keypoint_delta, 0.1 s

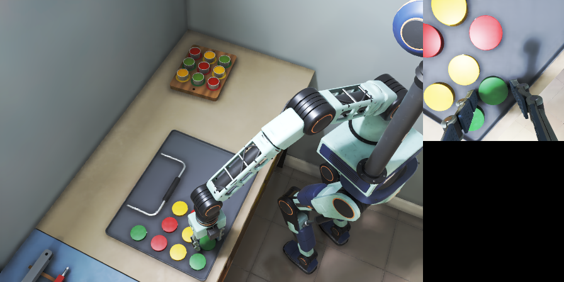R -12 1260 488, 0 100 0, 89 0 46, 62. Base. Camera 2072, 0 82 57, 100 0 0

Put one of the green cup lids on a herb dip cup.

R500504500
